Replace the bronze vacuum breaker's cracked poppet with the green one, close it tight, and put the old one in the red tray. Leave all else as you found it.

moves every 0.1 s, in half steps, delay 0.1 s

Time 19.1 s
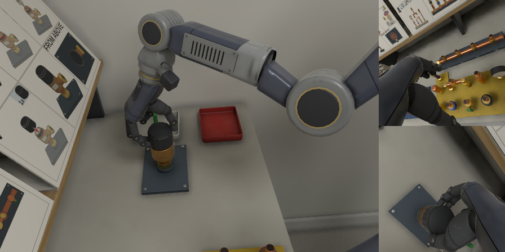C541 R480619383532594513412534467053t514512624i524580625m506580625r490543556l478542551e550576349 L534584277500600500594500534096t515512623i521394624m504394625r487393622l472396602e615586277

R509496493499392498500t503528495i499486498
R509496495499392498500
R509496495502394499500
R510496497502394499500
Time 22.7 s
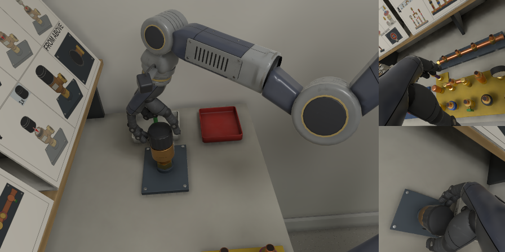C541 R480619383532594489411534530069t515505625i523589625m506589625r490541566l479539559e552577345 L535584277500600500594500534096t515512623i521394624m504394625r487393622l472396602e615586277

R505498505502606499500
R505498503500608500500
R506498500500608500500
R508498500500606500500
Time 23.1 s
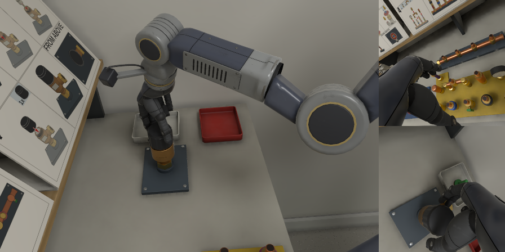C541 R480619383514594469461534585069t515505625i523589625m506589625r490541566l479539559e552577340 L535584277500600500594500534096t515512623i521394624m504394625r487393622l472396602e615586277

R510498499500606500500
R510496497500608500500
R507496496500608500500
R507498496500606500500
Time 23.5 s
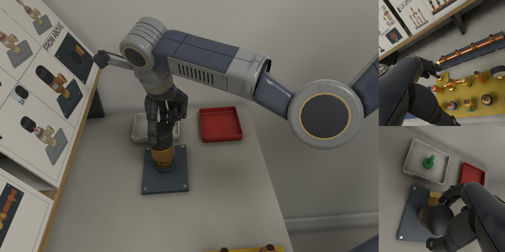C541 R481619383487594468536534587069t515505625i523589625m506589625r490541566l479539559e547572337 L535584277500600500594500534096t515512623i521394624m504394625r487393622l472396602e615586277

R507498496500606500500
R507498494500608500500
R507498494500600500500
R505496496500562500500
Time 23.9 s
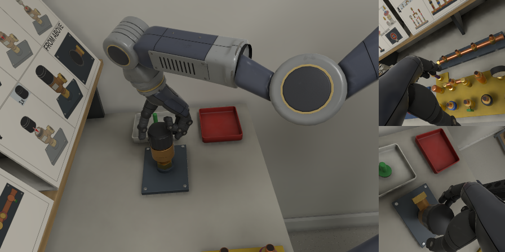C541 R481619383468594487588535534069t515505625i523589625m506589625r490541566l479539559e541564338 L535584277500600500594500534096t515512623i521394624m504394625r487393622l472396602e615586277

R504496499500522500500
hold
hold
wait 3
R502500499
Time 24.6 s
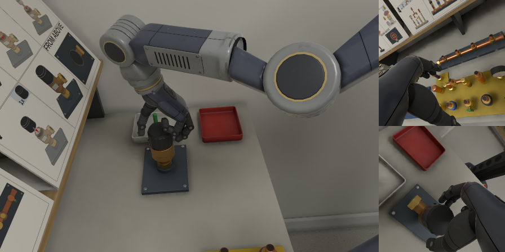C541 R481619383466594493592534517069t515505625i523589625m506589625r490541566l479539559e539562340 L535584277500600500594500534096t515512623i521394624m504394625r487393622l472396602e615586277

hold
R504498499
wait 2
Rt500508500i500492500m500492500
R502498499500498500500t500511500i500488500m500488500
